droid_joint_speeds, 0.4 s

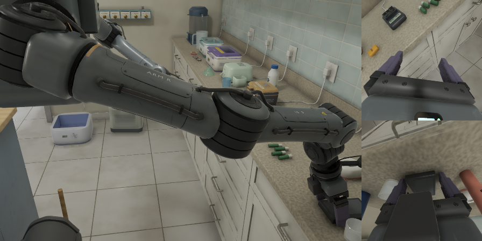R joints 69 18 -81 44 -57 -23 -70, 698 -201 880, 34 -2 -94, 6 100 0, 87. L joints 21 70 -60 111 -3 -18 -147, 503 291 904, 72 -34 -61, -65 -63 -42, 94. Torso joints 569. Base. Camera 194 -735 1435, 15 88 -44, 99 -16 1

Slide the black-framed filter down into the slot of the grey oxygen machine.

[0.00, 0.00, 0.00, 0.00, 0.00, 0.00, 0.00, 0.50, 0.00, 0.00, 0.00, 0.00, 0.00, 0.00, 0.00, 0.43, 0.000, 0.000, 0.000, 0.000]
